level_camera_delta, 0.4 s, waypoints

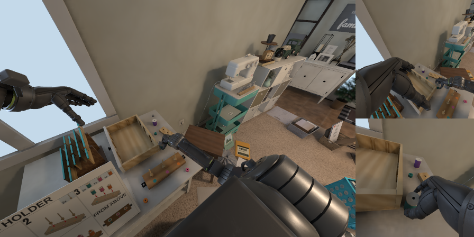R -98 673 449, -41 91 -6, -14 0 99, 28, tips 13 11 104, 13 68 105, 5 36 62, -8 34 55, -18 33 50. L -270 233 273, 49 87 9, 18 0 -98, 81, tips 13 10 103, 18 -89 104, 3 -90 105, -11 -90 102, -24 -88 86. Base. Head -34 44. Camera 715, 0 70 72, 100 0 0

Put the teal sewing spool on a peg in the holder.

R501500500500500500491t500506500i500495500m500500500l500500500 L500500500i500500500m500500500 B500500500
